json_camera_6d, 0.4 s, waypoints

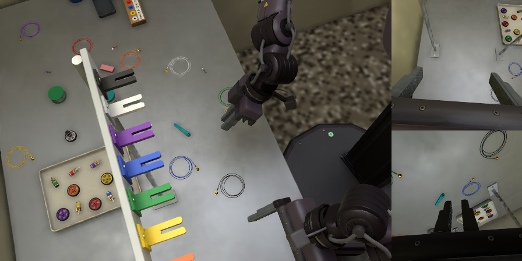R 77 -21 983, -47 53 71, -6 78 -62, 15. L 130 218 719, -57 46 68, -28 -89 37, 110. Camera 1020, -7 -39 -92
{"right": {"position": [0.077, -0.021, 0.983], "rotation": [0.883, 0.330, 0.333, -0.057, 0.780, -0.624], "gripper": 0.015}, "left": {"position": [0.130, 0.218, 0.719], "rotation": [-0.774, -0.015, -0.633, -0.283, -0.886, 0.367], "gripper": 0.110}}

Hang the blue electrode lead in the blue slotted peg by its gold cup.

{"right": {"position": [0.070, -0.001, 0.977], "rotation": [0.824, 0.552, 0.126, -0.341, 0.661, -0.668], "gripper": 0.015}, "left": {"position": [0.156, 0.215, 0.735], "rotation": [-0.811, -0.003, -0.584, -0.294, -0.862, 0.412], "gripper": 0.110}}
